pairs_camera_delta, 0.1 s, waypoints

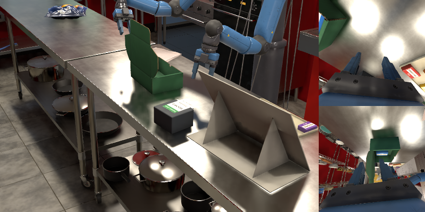R -169 -381 2190, 21 93 -31, 89 -4 46, 43. L 186 -123 1890, -21 93 30, 89 31 -34, 62. Base. Camera 1801, 0 -90 -44

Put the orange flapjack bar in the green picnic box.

R: position x=-2 y=+2 z=+0 rotation rx=+0.1 ry=+0.1 rz=+0.0 | L: position x=+63 y=+26 z=-26 rotation rx=-2.0 ry=-1.8 rz=+2.5 grip=+1 | base forward=+0 left=+0 turn_left=+0.0
